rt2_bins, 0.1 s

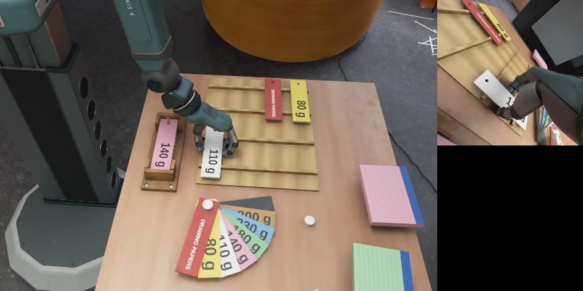R 136 527 845, 12 -2 -99, -1 100 -3, 40, tips 15 18 125, 21 73 126, 4 73 126. Base. Camera 754 577 1583, -65 -4 -76, -7 100 1

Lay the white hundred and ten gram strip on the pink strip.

0 128 128 128 128 128 128 188 128 133 127 128 125 128 128 126 128 128 128 128
